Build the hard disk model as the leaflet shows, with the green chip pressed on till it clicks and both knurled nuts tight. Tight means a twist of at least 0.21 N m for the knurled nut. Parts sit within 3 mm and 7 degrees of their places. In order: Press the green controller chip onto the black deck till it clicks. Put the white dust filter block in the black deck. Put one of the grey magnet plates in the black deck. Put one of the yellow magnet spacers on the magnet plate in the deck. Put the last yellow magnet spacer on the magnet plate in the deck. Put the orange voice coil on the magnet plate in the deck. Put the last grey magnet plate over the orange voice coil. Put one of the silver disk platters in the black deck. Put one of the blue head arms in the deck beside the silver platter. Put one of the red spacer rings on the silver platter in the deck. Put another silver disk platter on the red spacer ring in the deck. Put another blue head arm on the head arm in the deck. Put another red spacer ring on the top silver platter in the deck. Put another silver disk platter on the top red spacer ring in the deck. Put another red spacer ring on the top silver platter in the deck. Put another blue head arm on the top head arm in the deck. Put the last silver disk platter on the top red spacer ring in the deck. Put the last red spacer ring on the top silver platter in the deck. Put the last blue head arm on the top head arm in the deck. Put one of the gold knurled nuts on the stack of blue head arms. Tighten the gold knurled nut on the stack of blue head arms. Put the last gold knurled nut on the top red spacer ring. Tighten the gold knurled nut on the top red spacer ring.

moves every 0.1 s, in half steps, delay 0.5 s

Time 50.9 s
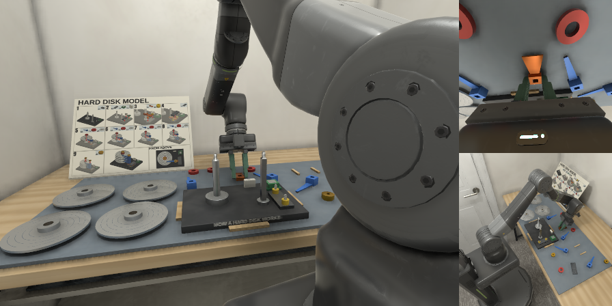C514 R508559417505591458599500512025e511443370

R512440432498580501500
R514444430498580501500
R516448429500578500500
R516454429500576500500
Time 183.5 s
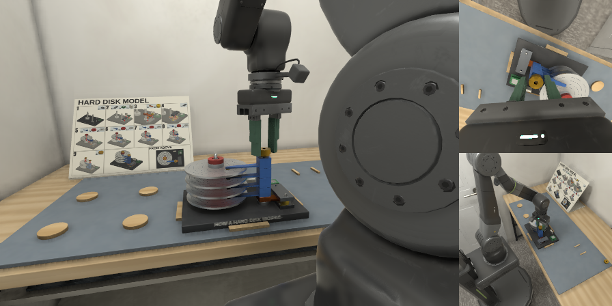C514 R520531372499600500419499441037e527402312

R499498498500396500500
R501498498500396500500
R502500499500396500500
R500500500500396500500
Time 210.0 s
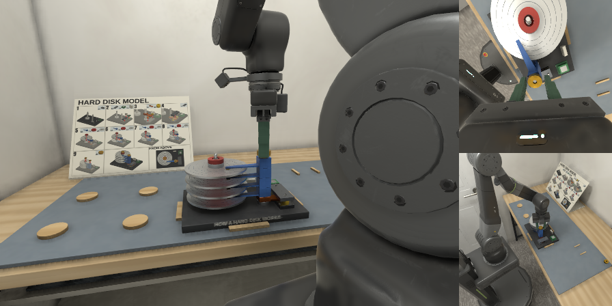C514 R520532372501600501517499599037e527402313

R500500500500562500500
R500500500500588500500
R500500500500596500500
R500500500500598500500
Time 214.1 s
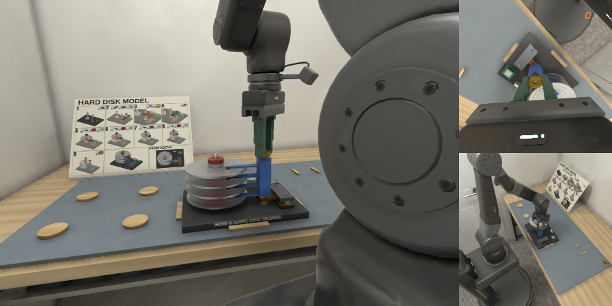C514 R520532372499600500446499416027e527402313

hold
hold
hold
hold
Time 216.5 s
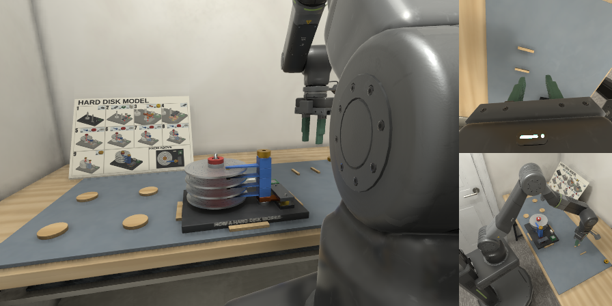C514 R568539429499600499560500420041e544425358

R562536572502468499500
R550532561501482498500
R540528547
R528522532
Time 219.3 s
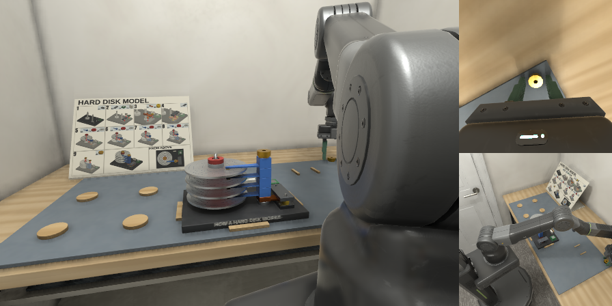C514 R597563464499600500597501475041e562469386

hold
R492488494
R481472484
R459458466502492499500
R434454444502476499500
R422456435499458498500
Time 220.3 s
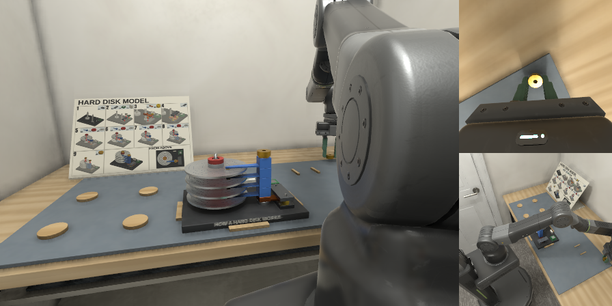C514 R591557459499600500598501479028e557455380

R430474443500420500500
R432474442498420501500
R432474442498420501500
R432474442500420500500
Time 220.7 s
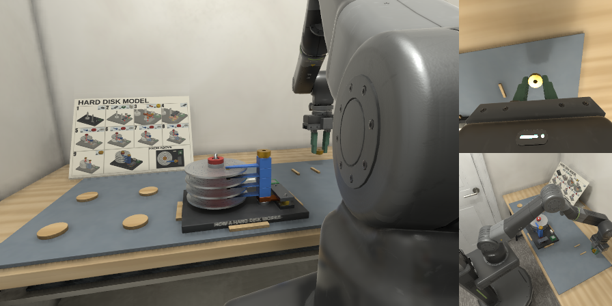C514 R575550446500600500596500527028e548439371

R432476442500422500500
R432476442500422500500
R432478442500420500500
R432478442501420502500
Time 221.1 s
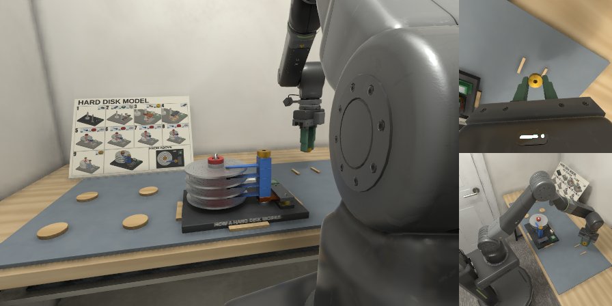C514 R561545433500600500564500577028e540428361

R432478442499420502500
R432478442500420500500
R432478442500420500500
R432478442500420500500
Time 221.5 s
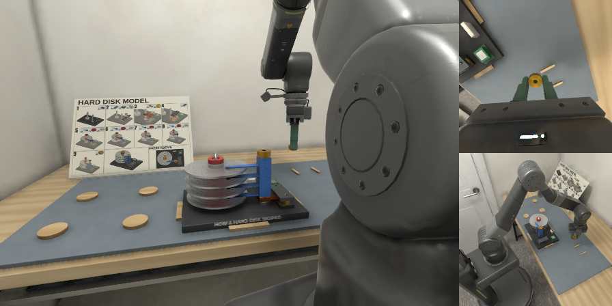C514 R546540421501600500510500599028e533419350

R432480442498420501500
R430480441498422501500
R427480439501422502500
R424480434501428502500
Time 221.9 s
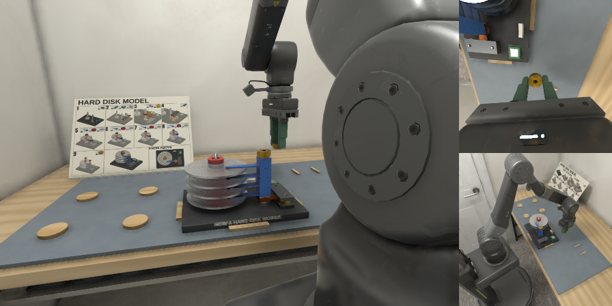C514 R532536409500600501451500587028e527413339

R419480431499442502500
R424484434498462501500
R434488444500482500500
R451494458
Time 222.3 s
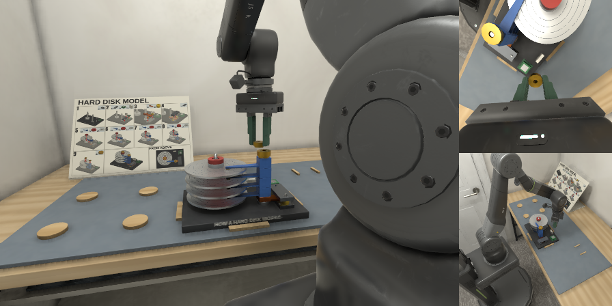C514 R517531396500600500411500545028e522408328

R465502470
R481504483
R492502492
hold
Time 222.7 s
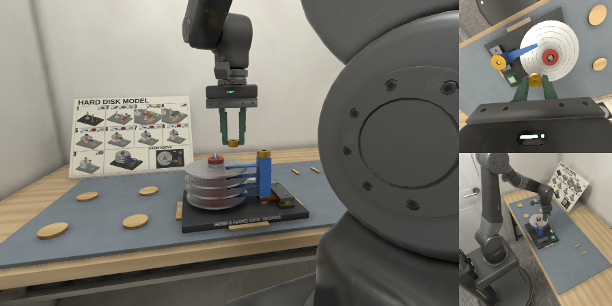C514 R500528382500600500400500508027e519405317

hold
hold
hold
R502498499
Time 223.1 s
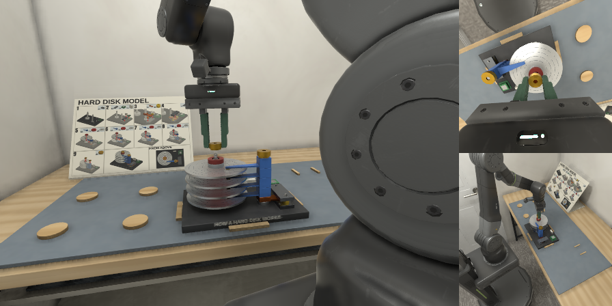C514 R494528376500600500400500508027e518404315

R504500501
hold
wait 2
R500508500502500501500
R500516500503500503500
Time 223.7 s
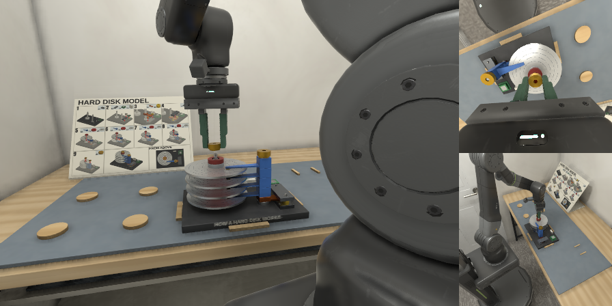C514 R494528376500600500400500508027e518404315

R500518500503500503500
R502516499
hold
R501502498500508500500
R501502498500542500500
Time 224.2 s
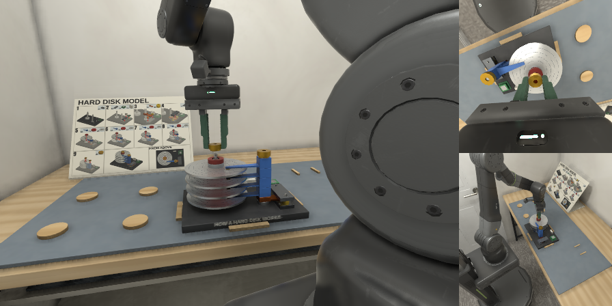C514 R494530376499600501400499508027e517405316

R501502498500580500500
R501502498500598500500
R501502498500602500500
R499502498500604500500
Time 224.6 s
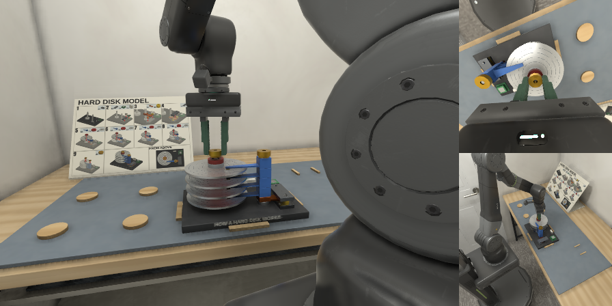C514 R494532377498600502400498509027e516405317

R499502498500604500500
R500502500500602500500
R500502500500602500500
R500502500500604500500
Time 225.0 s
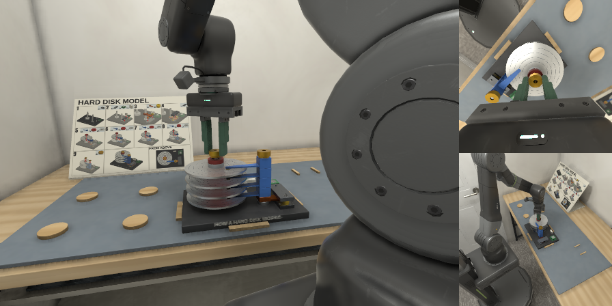C514 R494532377500600503421498562027e516405317

R500502500500604500500
R500502500500602500500
R500502500500602500500
R500502500500604500500
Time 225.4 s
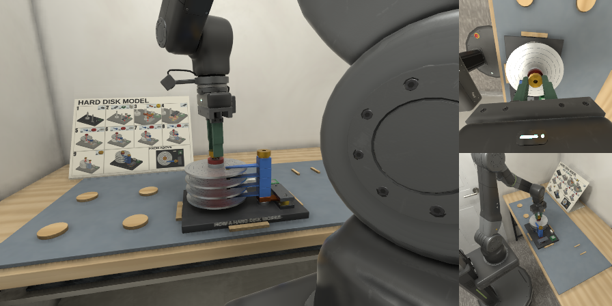C514 R494532376502600502486498599027e516405317

R501502502500604500500
R501502502500602500500
R501502502502602499500
R501502502502604499500
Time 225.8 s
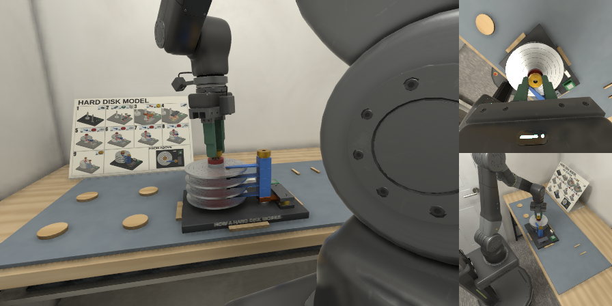C514 R494532376503600500558498582027e515406318

R501502502500604500500
R501502502500604500500
R502502501499602498500
R502502501499602498500
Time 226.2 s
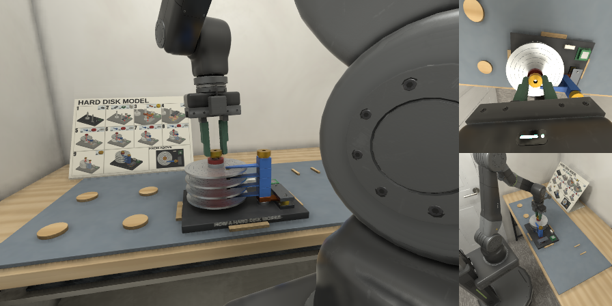C514 R494532376502600498598498519027e515406318

R502502501501604498500
R502502501501604498500
R502502501500602500500
R502502501500602500500
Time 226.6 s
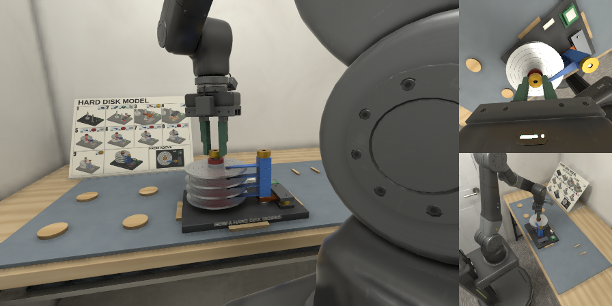C514 R493532376500600497584498445027e515406319

R502502501500604500500
R504502499499604498500
R504502499499596498500
R504502499500560500500
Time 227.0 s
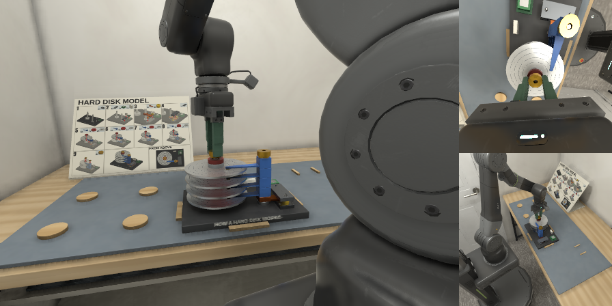C514 R493532376498600498523498403027e516406318

R502502499500524500500
hold
hold
R502498499
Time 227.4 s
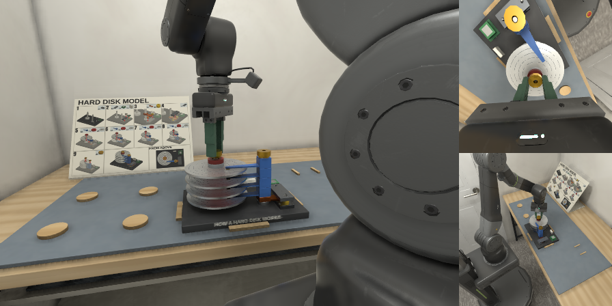C514 R493532376497600500450498414027e516405318

hold
hold
hold
hold
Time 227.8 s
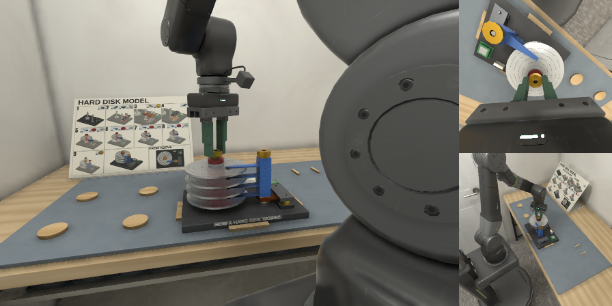C514 R493532376497600500435498424027e516405318

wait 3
R502498499500500500514
R502500499500500500510
hold
hold
R499498498
hold
hold
R502500499500500500506
hold
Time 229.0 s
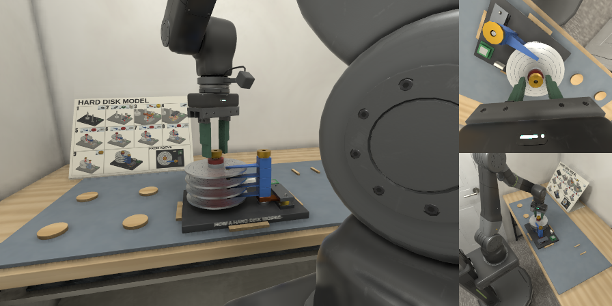C514 R494532377497600500435498424041e516405318

R501500498500472500500
R501502498500430500500
R501502498500404500500
R501500498500396500500
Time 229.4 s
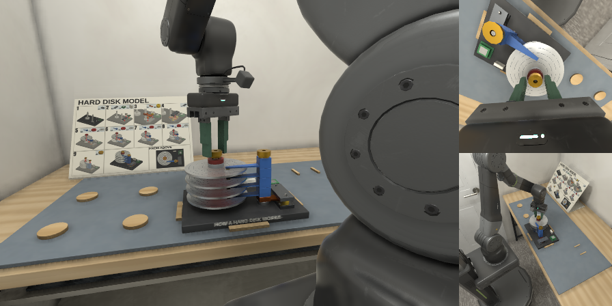C514 R493532377497600500435498424037e516405318

R501498498500396500500
R502498499500396500500
R502500499500396500500
R501500498500396500500
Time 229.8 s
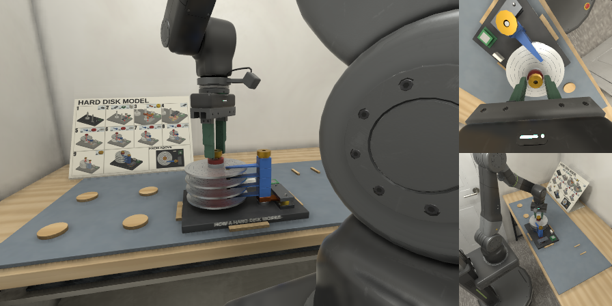C514 R494533376498600499473498404037e516406318

R501500498500394500500
R502498499500394500500
R502498499500396500500
R502500499500396500500
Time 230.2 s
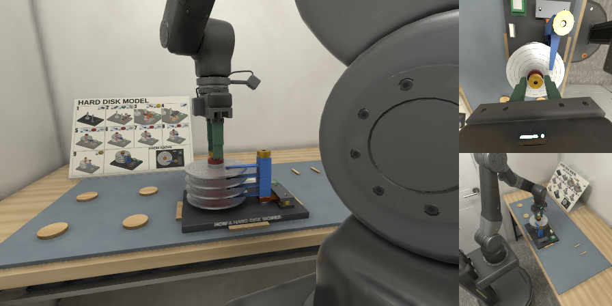C514 R494533376499600498549498413037e515406319

R502500499500396500500
R502500499500396500500
R502498499500396500500
R501498498500396500500
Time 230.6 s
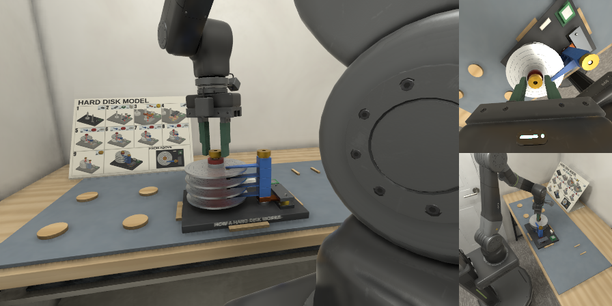C514 R494533376501600498596498473037e515406319

R499498498500394500500
R500498500500394500500
R500500500500396500500
R500500500500396500500
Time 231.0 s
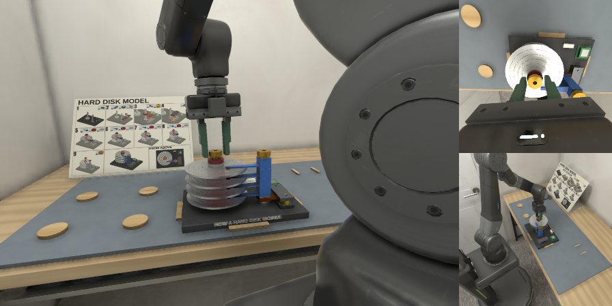C514 R494533376502600499587498549037e515406318

R500498500500396500500
R502498499500396500500
R501500498500396500500
R499500498500396500500
